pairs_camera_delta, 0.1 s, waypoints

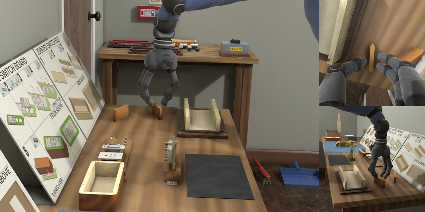R -7 -21 1799, -10 97 23, -95 -2 -32, 28, tips 0 -26 177, 15 25 178, -15 24 178. Base. Camera 503, 3 -97 -26

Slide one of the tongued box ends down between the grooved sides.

position x=+0 y=+11 z=+2 rotation rx=+0.0 ry=+0.0 rz=+0.1 grip=-7 thumb thumb_x=+0 thumb_y=+4 thumb_z=+0 index index_x=+0 index_y=-4 index_z=+0 middle middle_x=+0 middle_y=-3 middle_z=+0 | base forward=+0 left=+0 turn_left=+0.0
